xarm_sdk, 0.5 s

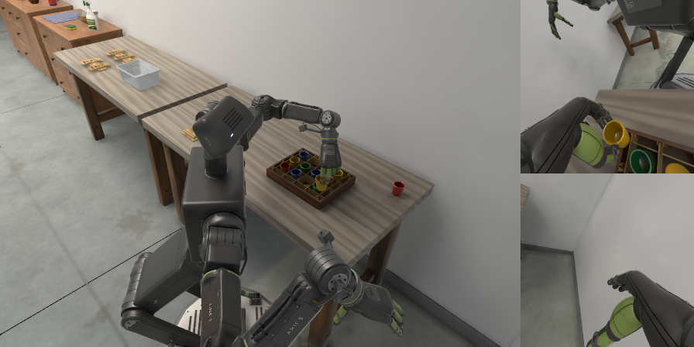R 349 -431 292, 0 0 -100, 100 0 0, 96, tips 15 -12 123, 21 106 124, 4 106 125, -13 107 122, -28 104 102. L 401 234 143, 0 0 -100, 9 100 0, 36, tips 15 -19 124, 24 -72 125, 6 -68 124, -10 -42 58, -21 -41 53. Base. Camera 111 -837 1012, 3 79 -62, 100 -5 0
right.set_servo_cartesian([349.3, -431.1, 291.5, -179.9, -0.1, 90.0])
right.set_gripper_position(850)
right.move_thumb(15.0, -12.0, 123.1)
right.move_index(21.1, 105.6, 124.2)
right.move_middle(3.9, 106.3, 125.3)
right.move_ring(-12.5, 106.7, 121.6)
right.move_little(-28.1, 104.4, 102.2)
left.set_servo_cartesian([400.7, 234.0, 143.0, -179.8, 0.1, 175.0])
left.set_gripper_position(316)
left.move_thumb(15.0, -19.4, 123.8)
left.move_index(23.5, -72.1, 125.5)
left.move_middle(6.1, -68.0, 124.2)
left.move_ring(-10.1, -42.4, 58.4)
left.move_little(-21.4, -41.0, 53.4)
base.move(0.0, 0.0, 0.0)

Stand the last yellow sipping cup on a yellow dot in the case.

right.set_servo_cartesian([348.7, -430.5, 292.0, -179.9, -0.1, 90.0])
left.set_servo_cartesian([355.4, 325.9, 128.8, -180.0, -0.2, 174.9])
left.set_gripper_position(187)
left.move_thumb(15.0, -24.5, 123.8)
left.move_index(23.1, -66.7, 124.4)
left.move_middle(6.1, -67.3, 123.8)
left.move_ring(-10.6, -41.7, 57.7)
left.move_little(-21.4, -41.0, 52.3)
base.move(-0.1, 0.1, 0.0)
